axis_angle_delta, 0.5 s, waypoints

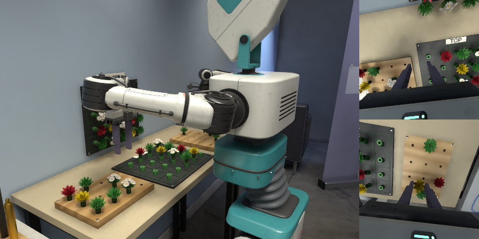R 426 -311 113, 0 0 -100, 10 -100 0, 37. L 495 185 109, 0 0 -100, 10 -100 0, 53. Base. Camera -281 837 489, 58 -77 -25, -80 -60 0

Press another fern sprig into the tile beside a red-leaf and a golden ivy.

right position: 9.5 16.6 -0.1; rotation: 0.53 -0.84 0.12 0.3; gripper: 3.5
left position: -3.0 17.4 -0.1; rotation: 0.60 0.80 -0.07 0.3
